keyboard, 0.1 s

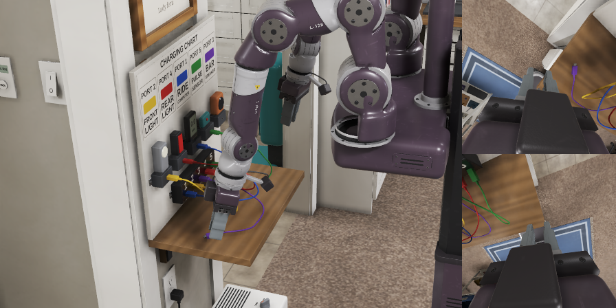R 126 822 1797, -20 98 9, 48 2 88, 22. L -69 889 1352, -27 96 -2, -4 1 100, 24. Base. Camera 983, -2 46 89, 100 4 0

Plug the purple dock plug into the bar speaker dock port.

R> d12 f6 w18 e1 l1 L> a2 f8 w20 q3 j2
